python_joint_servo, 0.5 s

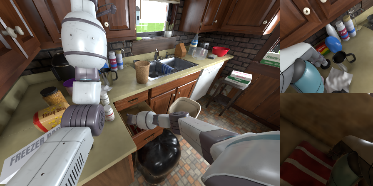R joints 68 30 -77 58 29 -82 134, 711 -367 478, 0 0 -100, -3 -100 0, 119, tips 21 -14 152, 30 130 154, 6 130 155. L joints 94 -23 -13 79 -14 -115 18, 820 -145 1272, 0 0 -100, -100 0 0, 119, tips 21 13 152, 30 -130 154, 6 -130 154. Torso joints 458. Camera 201 -45 1429, 67 -41 -62, -52 -86 0
right.servo_j([1.178, 0.520, -1.345, 1.006, 0.511, -1.433, 2.338])
right.gripper.move(0.119)
right.move_thumb(0.021, -0.014, 0.152)
right.move_index(0.030, 0.130, 0.154)
right.move_middle(0.006, 0.130, 0.155)
left.servo_j([1.639, -0.410, -0.229, 1.376, -0.237, -2.010, 0.316])
left.gripper.move(0.119)
left.move_thumb(0.021, 0.013, 0.152)
left.move_index(0.030, -0.130, 0.154)
left.move_middle(0.006, -0.130, 0.154)
torso.move(0.458)

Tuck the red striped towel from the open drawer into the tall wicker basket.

right.servo_j([1.170, 0.496, -1.344, 0.959, 0.500, -1.405, 2.334])
